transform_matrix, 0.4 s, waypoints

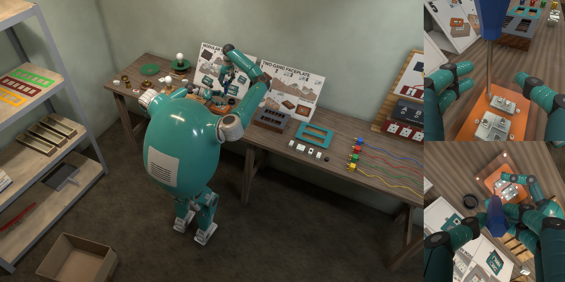R 502 25 1039, -1 2 -100, -83 56 2, 14, tips 0 -15 145, 12 17 146, -12 15 146. L 491 31 914, 37 -87 -33, -92 -39 -1, 50, tips 0 34 145, 12 -33 147, -12 -33 147. Base. Camera -874 -666 2171, 59 34 -73, 50 -87 0
right matrix: -0.555 -0.832 -0.009 0.502 -0.832 0.555 0.020 0.025 -0.012 0.019 -1.000 1.039; gripper: 0.014; thumb: 0.000 -0.015 0.145; index: 0.012 0.017 0.146; middle: -0.012 0.015 0.146
left matrix: 0.123 -0.920 0.372 0.491 -0.310 -0.391 -0.867 0.031 0.943 -0.009 -0.333 0.914; gripper: 0.050; thumb: 0.000 0.034 0.145; index: 0.012 -0.033 0.147; middle: -0.012 -0.033 0.147
base: 0.000 0.000 0.000

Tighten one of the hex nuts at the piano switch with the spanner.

right matrix: -0.998 -0.070 0.000 0.500 -0.070 0.997 0.030 0.024 -0.002 0.030 -1.000 1.037; gripper: 0.000; thumb: 0.000 -0.004 0.141; index: 0.012 0.005 0.142; middle: -0.012 0.010 0.144
left matrix: 0.121 -0.920 0.372 0.492 -0.310 -0.391 -0.866 0.031 0.943 -0.010 -0.333 0.914; index: 0.012 -0.033 0.146; middle: -0.012 -0.034 0.147
